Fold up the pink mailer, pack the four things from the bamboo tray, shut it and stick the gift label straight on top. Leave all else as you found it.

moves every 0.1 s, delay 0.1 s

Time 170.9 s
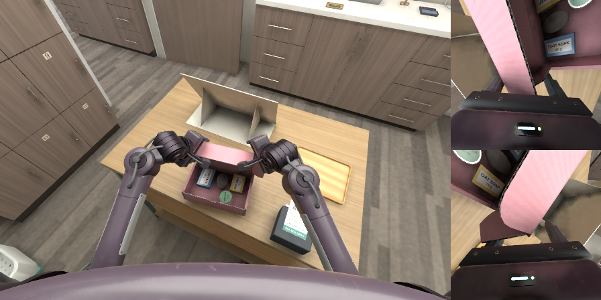C555 R527649349485580558456442569080e566626235 L478650354525581554443557441078e435625245

R500500500
hold
L501500500
R500500499
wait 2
L498503502494499496493
L497506503490499492500
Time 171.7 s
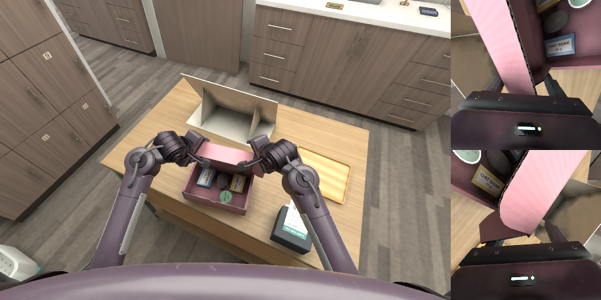C555 R527649350485580558456442569080e566626236 L478650354525581554443557440078e435625246

L500506501493499494494e524498514
L501503499e496498510
L499501498498500499492e490498510
L498502498493499495500e515495519
L498503499488499492500
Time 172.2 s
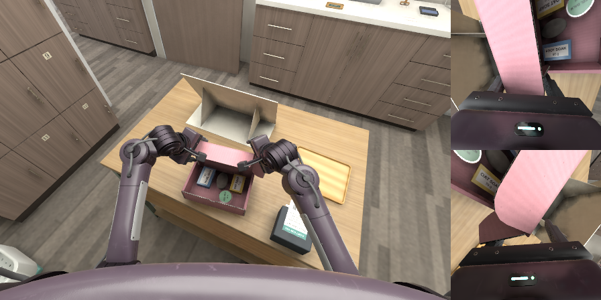C555 R527649350485580558456442569080e566626235 L478652355531584545449555434071e444625251

L502502499491500494500e516492525
R501500500 Le480497514
Le464499508
L499499498500500499500e461498507
L499499498500500499497e460495507
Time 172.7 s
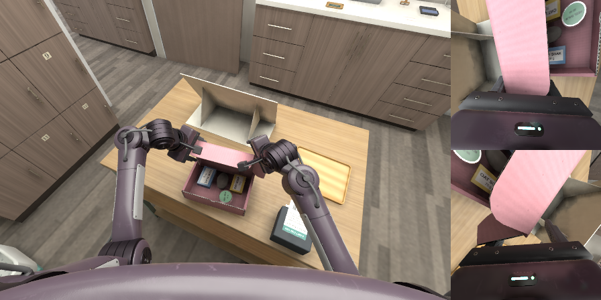C555 R526649349485580558456442569080e566626235 L477653355537586536453550427064e445622260

Le461492508
Le463490509
Le464488510
Le465485510
Le467482511
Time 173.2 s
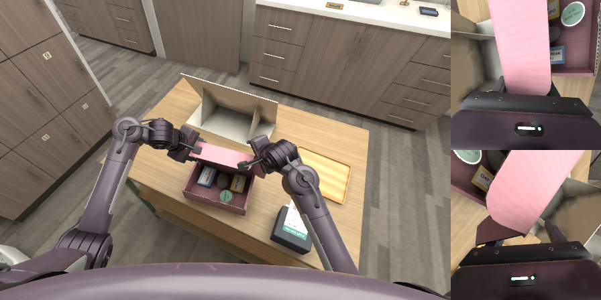C555 R527649350485580558456442569080e567626235 L477653355537586535454550427061e424618265

L501499499500500500503e469480512
L501500499500500499492e473479512
L500501498494499495500e487485513
L500502497487499490480e499490516
L501502496484498488500
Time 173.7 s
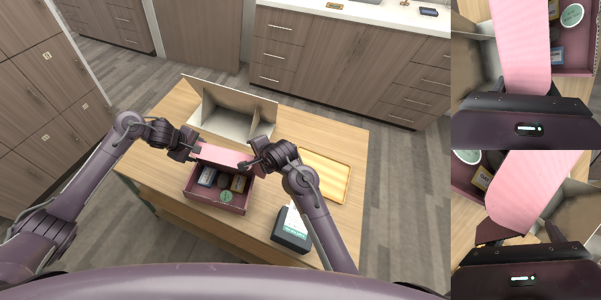C555 R527649350485580558456442569080e567626235 L477653355539586532456549425057e410608271

L501502495484498488490
L503501494485499489500e503490516
L503501494485499489490e498484518
L502500496487498490490e499485517
L502499498489498491497e501487515
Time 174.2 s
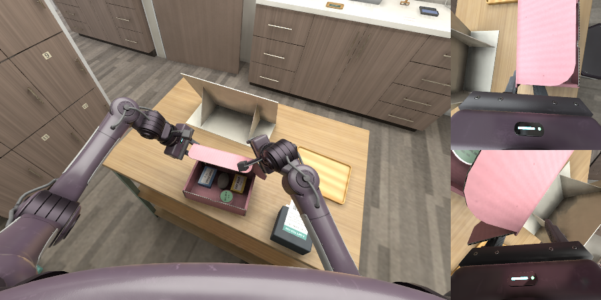C555 R527649349485580558456442569080e567626235 L478654352557582508467532411024e411602279

L502498498493499495500
hold
hold
hold
hold
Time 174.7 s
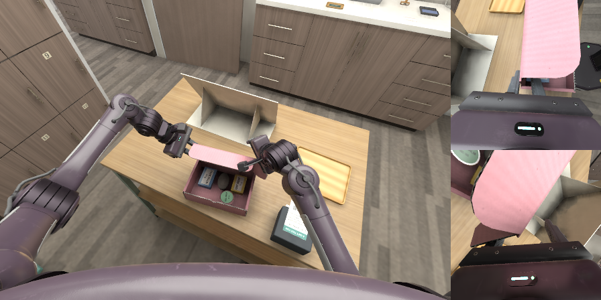C555 R527649349485580558456442569080e567626235 L478654352564577500471524407021e411599282

hold
hold
L503500503499501497493
L505500506499502495500
L504499505499502496500
L502499501500501499504
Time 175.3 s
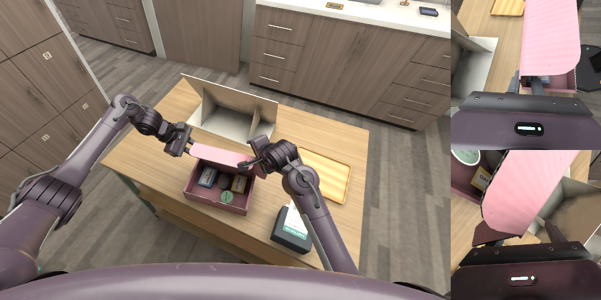C555 R527649349485580558456442569080e567626235 L479654354567575498470524408021e413598285

L501500499501500500494
R501499497500502501500
R506500491501512505500
R510501486502521508496 L501499499500499500504
R505503484501515508500 L501499499500499500504
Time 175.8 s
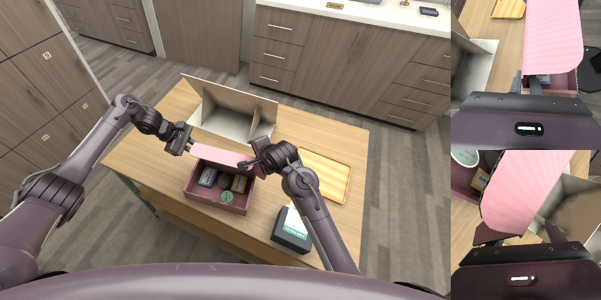C555 R528649348487579560464440572080e570625233 L480654354568574497470525408012e414598285

R497503485500504508493 L501499499500500500504
R492503489500499506500e486503485
R488502493501498504493e492501494 L500499499500500500504
R487501498e495501502 L501499499500499500504
R487501500e497501507 L503499500
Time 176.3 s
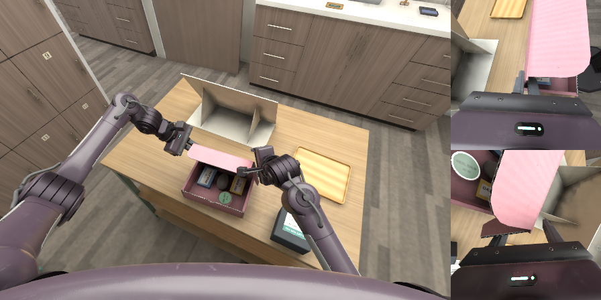C555 R527651342485577562480436574070e571625226 L479654354567574497469524408007e413598286

R490500501500499501500e497501506
R493500500e495501503
Re495501501
hold
hold
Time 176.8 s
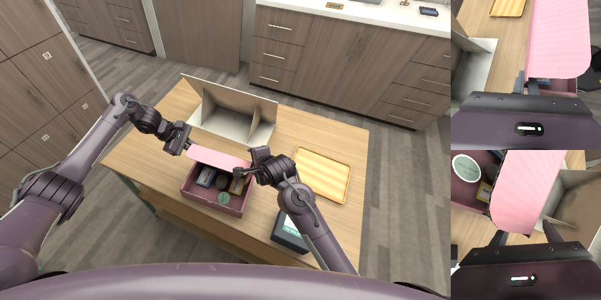C555 R524651342485577561479437575071e572625228 L478654354567575497469524408007e413597286

hold
R495500500
R494500499503499501500 L505499498502499498500
R493500496506499500500 L504500496505499497500
R493501493508500499500 L503501494508498496500
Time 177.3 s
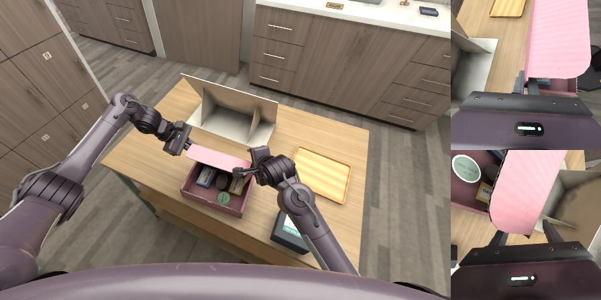C555 R524651342485577562479436574071e573624228 L478654354567574497468525408007e413598286

R492501492510500498500 L503502492510498495500
R493501492511499498500 L503503492511497494500
R495502494511497498500e519492504 L503503491510496494500
R497502496512495498500e516493501 L504504491510495494500
R499502498512494498500e514494498 L505505490511493494500
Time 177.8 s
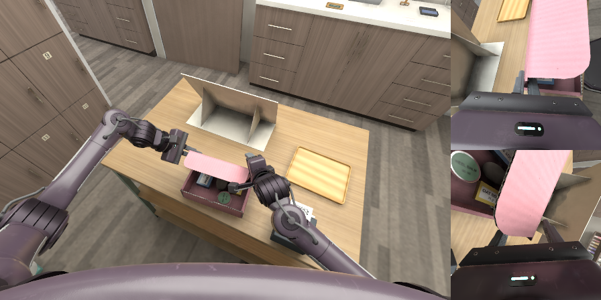C555 R522652339488566574473426562071e588620231 L477656351571569512472543414007e406604273

R501502500511492498500 L506505489510491495500
R502502502510491498500 L507505489509490495500
R503502503509490498500 L508505489508490495500
R504502504509489499500 L508505489508490496500
R504502505509489500500 L508505489508490496500
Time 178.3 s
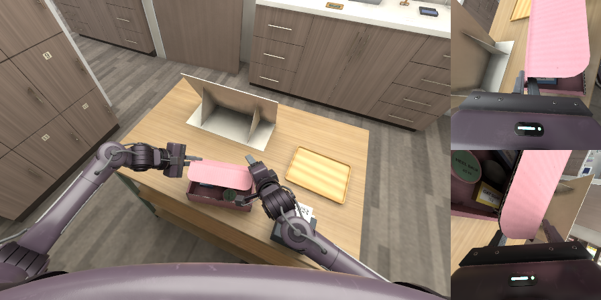C555 R524653340480551583461418542071e596615230 L478658346571561535487560421006e401610253

R504502504508490500500 L509504490507491497500
R504501504506492500500 L508503491505492497500
R502500503504494500500 L507502493503494497500
R500500502503496501500 L505502496502496497500
L504501497
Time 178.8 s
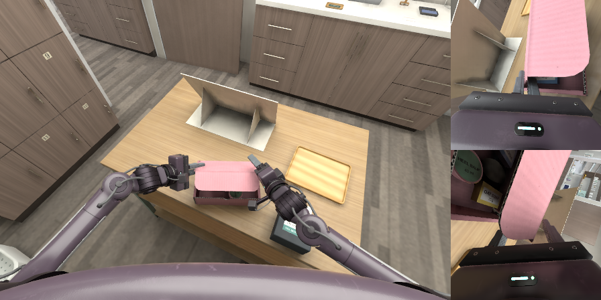C555 R527655342468541585455414525071e603610231 L481660342565554553500570428006e402613238

hold
R498498500500499500500
hold
hold
hold
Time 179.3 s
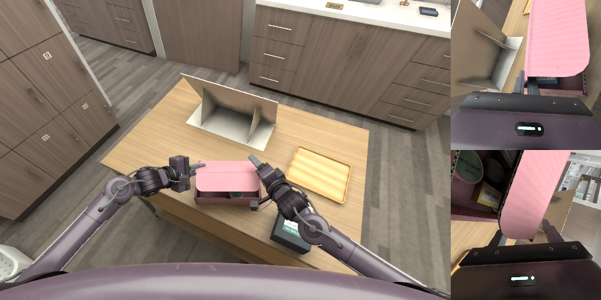C555 R527655342466541585455414523071e604610231 L481660342565553554501571429006e402614237

R511497499501500501494
R522493499500500501500 L503501498500500498500
R524477499498500501500e523478500 L503503496505500498500
R517464496495502501500e523476502 L502506494509500498500
R500472490487507503500e510490504 L502508492512500498500
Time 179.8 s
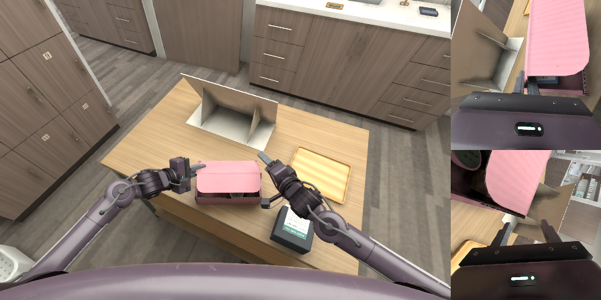C555 R535648342466542584456414525065e610604230 L481661342565550557501574433006e403614236

R485488485479512506496 L501509492513500498500
R478497483476514507500 L500510493512500498504
R476502482475514507500 L500509494510500498500
R478503483477513506500 L500507496507500498500
R480503484478511505500e437540499 L500505497504500498500
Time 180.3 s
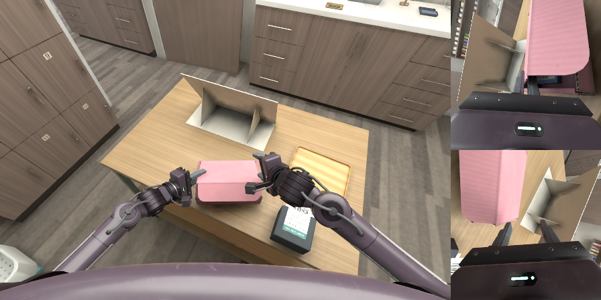C555 R526644334477570568476428566061e605609233 L482665339566535567502588452006e405615229

R480504485480511505496e420539498 L500503498502500498500
R479506486482510505500e410531495
R477507486482509505500e407520489
R472512488486507504500e443507494
R467520492491504502500e496501508
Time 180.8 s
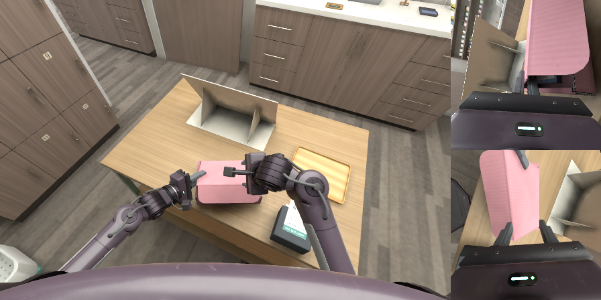C555 R515647327480587544497454589057e564626230 L482666339566533568502589455006e406615227

R472521496e520499515 L502502499
R481517498e519498514
R489511499e511499509
R495504500e504499503
Re500499500 L500501499
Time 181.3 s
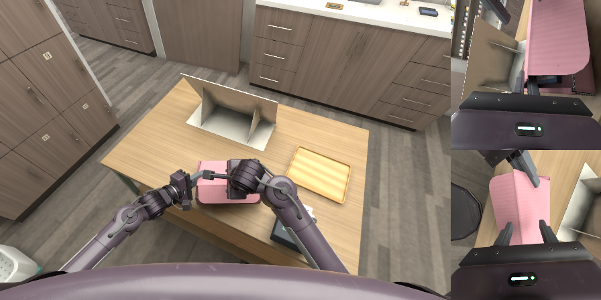C555 R503655326481590540500459591057e567626236 L482666339566533568502589455006e406615228

R500500499500500500500
R501500499 L501501499499500499490
L501499500496500499500
R502499500 L501496501491500499536
R502499501500499500500 L500498499492500498500
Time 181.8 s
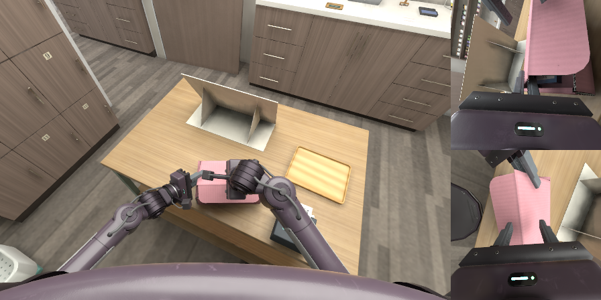C555 R503655325481590540499459591057e567626236 L482665339566535567502588452006e406615228

R502499501500498500500 L501505495496499498500
L502508494
R501500499 L501508494
L496504490e493496497
L488499482
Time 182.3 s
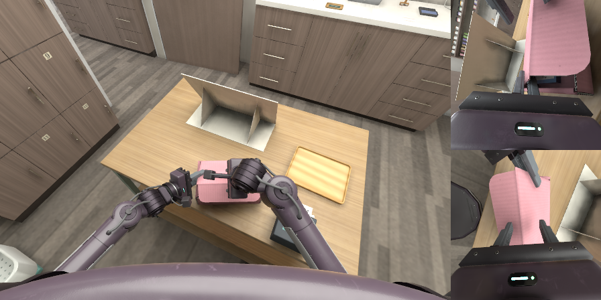C555 R503655326480590539498459591057e566626235 L481666338565537566502586449010e405615228

L480489479
L477485475499500499508
L479478487499500500500
L485469508497500501487
L493472528492499504500
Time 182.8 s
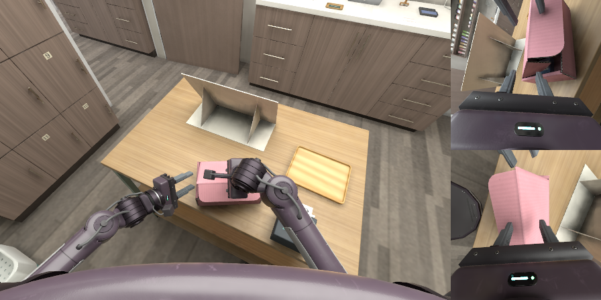C555 R504655326480590540498459591057e566626235 L471658330565539565503584446042e396606221

L499486541485497508481
L503498546481496511500
L504504545479496512491e523515570
L507507543477496512500e541517573
L512508541476496511495e557512576
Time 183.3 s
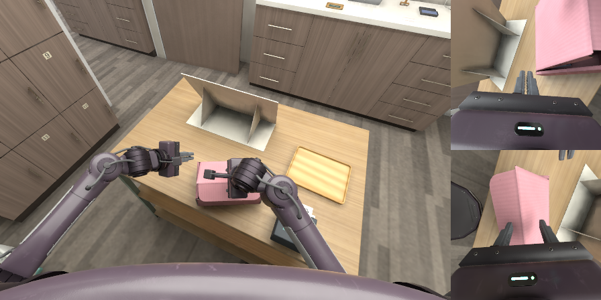C555 R504655326480590539498460591057e565626234 L471654353552568551495562422004e399610246

L522509533477496509500e565503571
L534511522478497506500e563493561
L542513511480497502500e560489547
L546514503483497499500e557489532
L546518498485498498500e552489522
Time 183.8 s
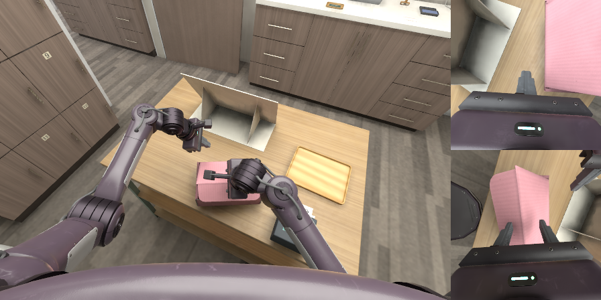C555 R503655325480590539498460591057e566626234 L487661367542588521496525403000e431611279

L544522497486498498500e545486518
L534530498489498498500e532487513
L519540498494498499500
L505534499
L498515500
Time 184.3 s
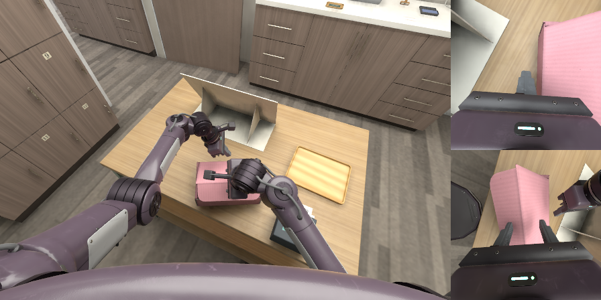C555 R503655325480590539498459591057e565626234 L505678365545589503499504400000e451605288

hold
L498500499
L498500499500500500500
R500500498500499501500 L498500496
R500500497500498500500 L498499492500499500500
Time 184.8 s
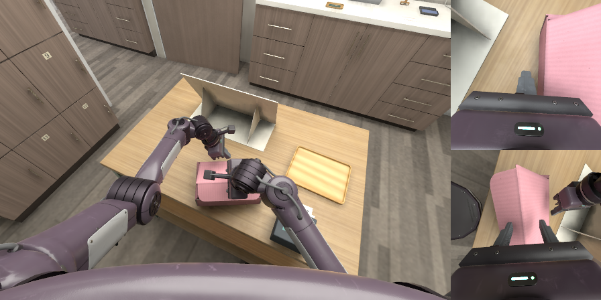C555 R503655325480590539498459591057e565626234 L504680366545589504499505400000e452604288

R500500497500498500500 L499499488500498500500
L499499488
R500504501 L499499490500499500500
R500511505498500500500 L499499495
R500515508497500500500
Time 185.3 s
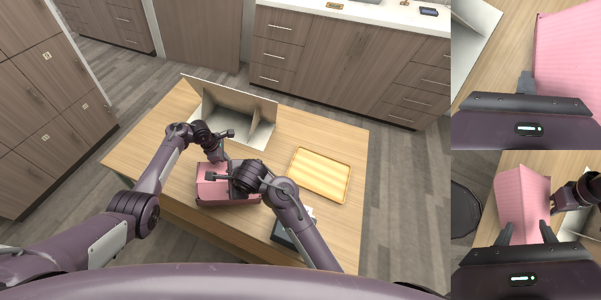C555 R503656326478590538496460592057e564626233 L504680361545589505501505400000e451610283

R499515510497500500500
R499515508
R500515503
R500514499
R500513498
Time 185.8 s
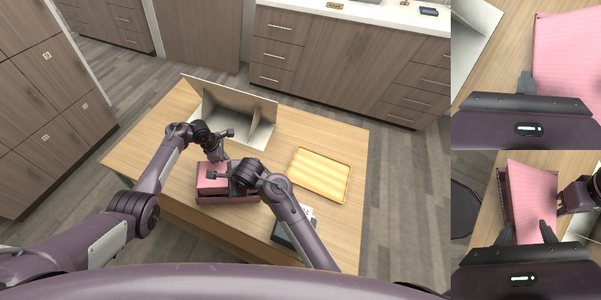C555 R503665328478591534496464593057e562626235 L503679362545589505501505400000e451610283

R501510499
hold
hold
R500500500500500499509
R500503499e504499505
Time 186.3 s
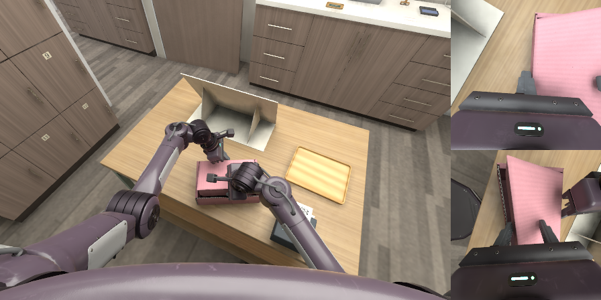C555 R503668328478591534496464593057e565626236 L503679362545589505501505400000e451610282

R500505497501499500519e507499503
R501506495e507499500
R501506493500499500524e505499499
R500505493
R500505494
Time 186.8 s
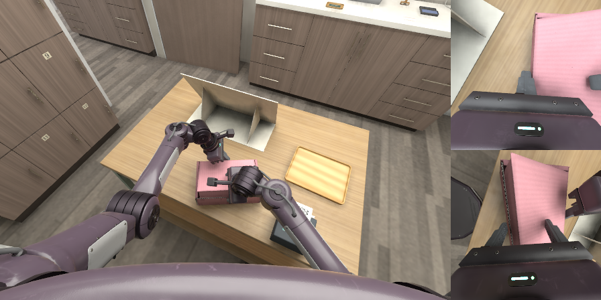C555 R504671326478591534494464593082e568625236 L503680361545589505501505400000e451610282

R500507494
R500510495
R500512496
R500512497
R500510497
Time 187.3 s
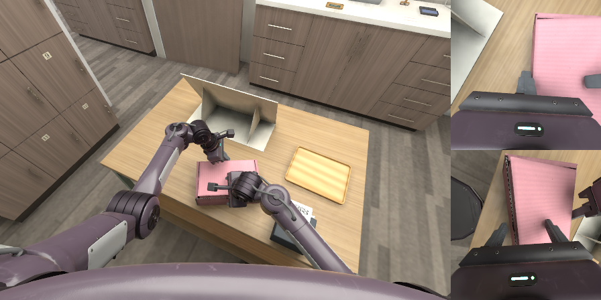C555 R504676325478591535494463593082e571625236 L503680361545589505501505400000e451610282

R500509498
R500507498
R500504499
R500504499
hold
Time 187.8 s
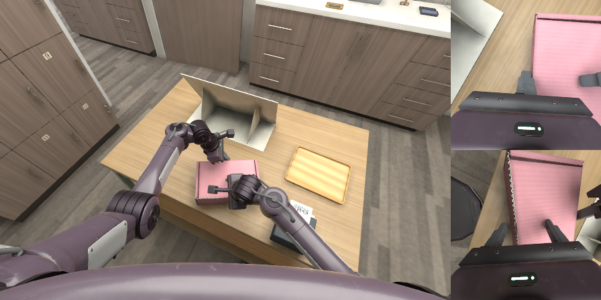C555 R504678325478591535494463593082e573624237 L503680362545589505501505400000e451610283

hold
R500482498 L490480504e506501498
R502462499499497498484 L479461507501500500500e510502497
R508457501503488495500 L470457503504502501500e513504493
R516465501505479491469 L463463498509505503510e516506487
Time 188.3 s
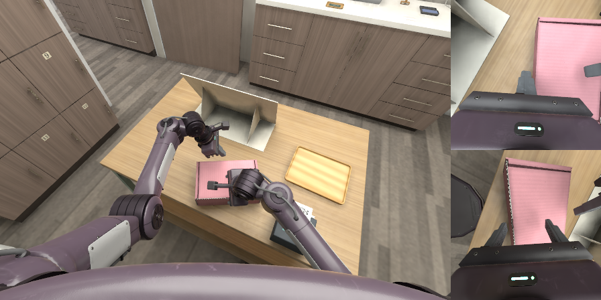C555 R504668324479591535490462592082e570625234 L498669363545589506501506400000e453610281

R520474501506475489500 L455474494516509506508e509512478
R521482502507474489460 L450483493522513509510e497518471
R523486502507474490463 L447488492525516510500e481521468
R524486503508474493471 L449488489526519511515e467519468
R526489502509476499500 L461489483522522511500e466514471
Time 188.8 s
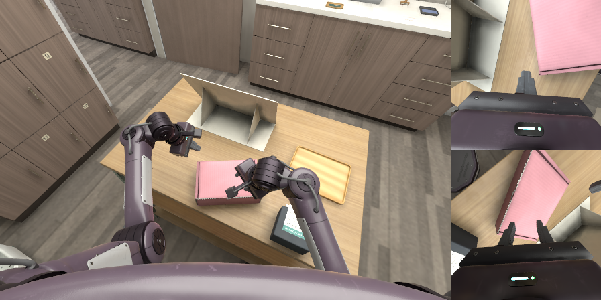C555 R516657326478591537442458570037e561626232 L472658361537588530476540412000e454619267

R528492501509479505500e486500502 L474491478518525512520
R530495499508482511500e528499507 L482493475516527512500
R532497498507484515500e557496504 L486494474514527512500e460503477
R534496497507484517500e559491499 L488494473513528513505e443497476
R535495496508483519500e556486499 L486495469514530515500e434489473
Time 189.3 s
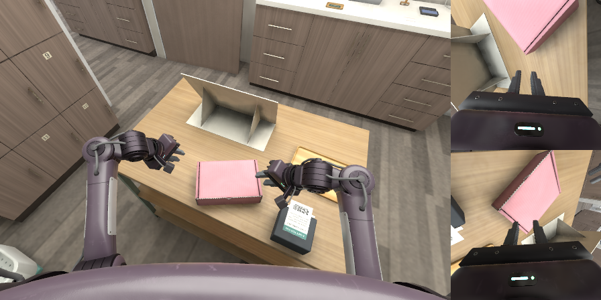C555 R532653326450578538431438537030e567626231 L459654348535584542430553452025e436624252

R536494496508482521500e557481504 L484495467515532515505e430480470
R536493496509481522500e557475511 L484494467515533514500e429469470
R536492496509482521500e554470518 L487494471514530512500e445469475
R533493497508485518500e548467524 L494497484508517507500e474483486
R529494497507486517500e542463531 L499499495
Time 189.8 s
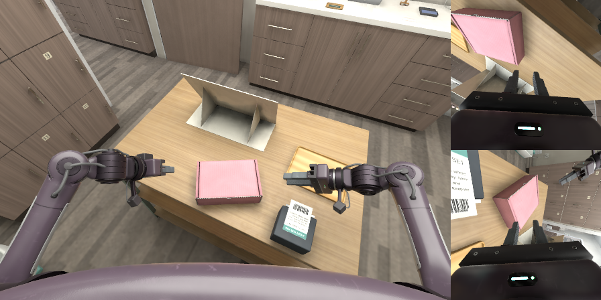C555 R552650325415546525453412504030e598614235 L452651333538582543407536512030e400612236

R525495497505489514500e532465532
R517496497503493508500e519475524
R509497496502496505500e510484517
R505497496502496504500e507486517
R505498497502496504500e506485519
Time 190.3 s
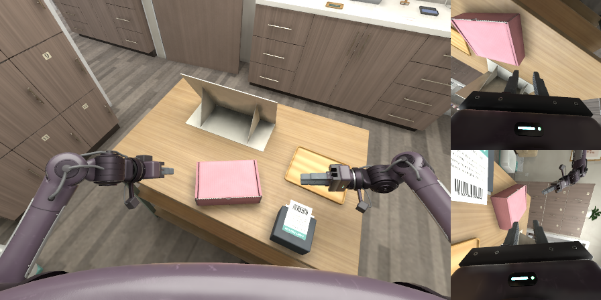C555 R562649323405527513471405491030e613599247 L451651332538582543407535513030e398611234

R506498498502497504500e506485519
R506498498502496504500e503485522
R507498498502496504500e501484525
R506498498501497504500e500484527
R504499496501496504500e496483529
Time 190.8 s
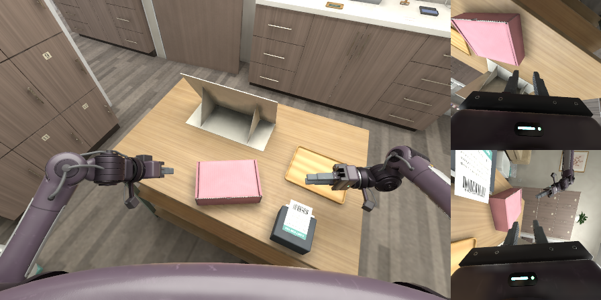C555 R566648323402519508480403486030e616590258 L451651332538582543407536513030e398611234

R507498497502497503500e495483530
R507498499
hold
hold
R499499497
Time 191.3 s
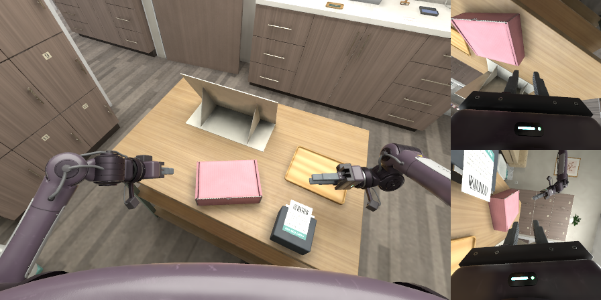C555 R569647322401516505484403483030e615583267 L451651332538582543407536513030e398611234

hold
hold
hold
R498499499
R497498498 L498499499
hold
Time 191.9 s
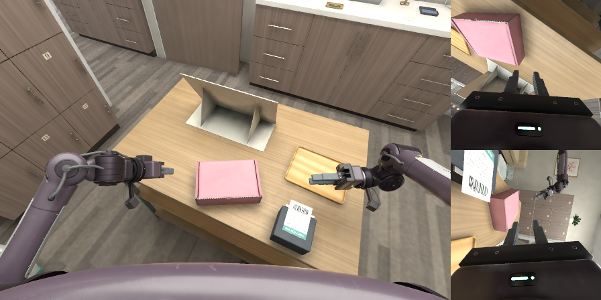C555 R569647322401516505484403483030e615583268 L451651332538582543407536513030e398611234

hold
hold
hold
B497494507
B491483521
B484471537
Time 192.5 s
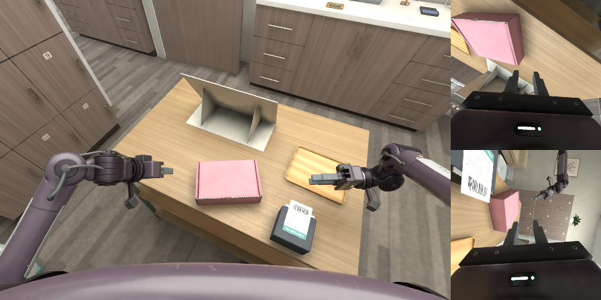C555 R569647322401516505484403484030e615584266 L451651332538582543408536513030e399611234

B478461549
B474453557
B473449562
B473449563
B475452559
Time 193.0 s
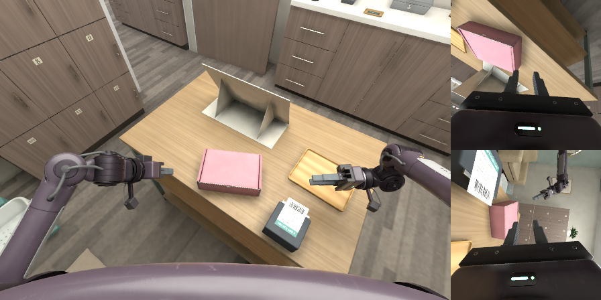C555 R569647322401516505484403483030e615584267 L451650332538582543407536513030e399611235

B478459550
B483469538
B489481524
hold
hold
